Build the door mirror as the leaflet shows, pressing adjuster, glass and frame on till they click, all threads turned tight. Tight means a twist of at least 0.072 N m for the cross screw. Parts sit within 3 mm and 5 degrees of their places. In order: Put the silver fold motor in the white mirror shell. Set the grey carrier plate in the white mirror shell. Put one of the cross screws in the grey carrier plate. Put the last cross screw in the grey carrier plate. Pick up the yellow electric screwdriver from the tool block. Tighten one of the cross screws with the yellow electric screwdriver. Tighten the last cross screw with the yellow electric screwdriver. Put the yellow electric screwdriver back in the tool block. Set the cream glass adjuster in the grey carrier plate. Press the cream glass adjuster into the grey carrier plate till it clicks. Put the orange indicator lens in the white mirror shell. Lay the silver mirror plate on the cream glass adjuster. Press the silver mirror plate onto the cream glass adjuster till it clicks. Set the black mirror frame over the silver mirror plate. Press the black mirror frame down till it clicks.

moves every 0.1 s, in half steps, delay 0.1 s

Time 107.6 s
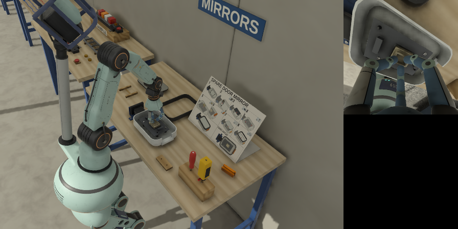C541 R480787571502600500556499417015t500485646i513508646m486508646e442662524

Rt500506497i492495496m508495496
R502502496500498502500t500494504i507504505m494504505
R505502495502496504500t500495503i506504504
R502502496
R500504498i503502501m497502501
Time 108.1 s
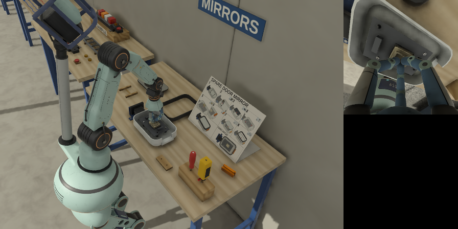C541 R481788570500600500557500418008t500487646i510505646m490506645e443662524

R500508500
R500512500
R500512500
R498516500
R498520500m500501501
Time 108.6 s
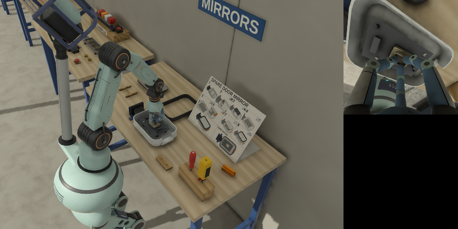C541 R481789570500600501557501418013t500485647i513507646m487507646e443662525

R498524502
Ri501502502m500502502
R498520502
R498512502i501502503
R498502502m500502503
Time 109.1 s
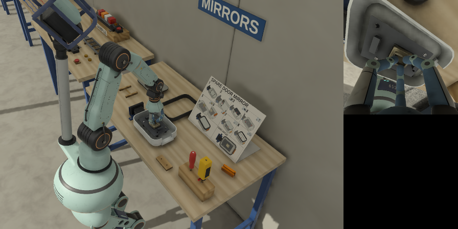C541 R481789570500600501558500418013t500485647i513507645m487507645e444663525

R500492502i501502503
R500486500m500502502
R500488500i501500500m500500499
Ri499499499
R500500500i499499498
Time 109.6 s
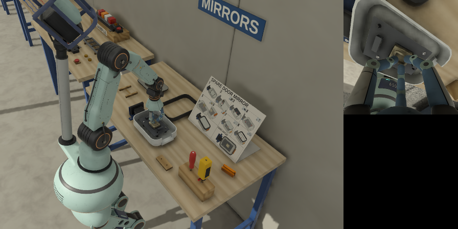C541 R481787570500600501558501418015t500485647i514509648m487509648e442662524

hold
R502498498500498500500t500494500i505502499m495502500
R513484490500492496500t500483500i515508500m486508500
R531470476503484492500i514508500
R556476454506470485500t500489500
R580490437507456477500
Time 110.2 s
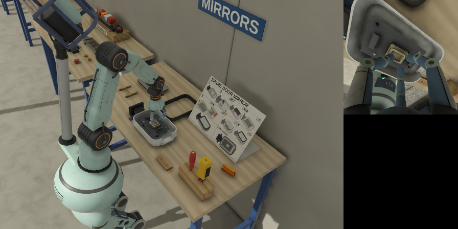C541 R484783568503600502563500422037t500472647i523513647m478513647e441660521

R591502428505452474500m498501500
R593506427501452474500m499500500
R593508427497452475500
R593508427493452477500
R593508429488452478500
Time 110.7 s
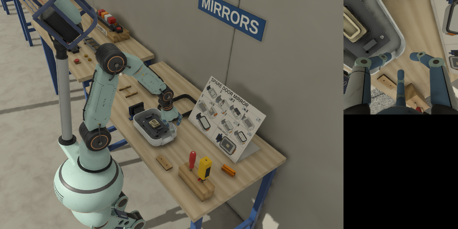C541 R509783550521597511588486456047t500468647i527516646m473516647e442660515

R595508429484452482500
R595508427482454486500
R595510429479454491500
R595512429478454495500
R597514429478454501500
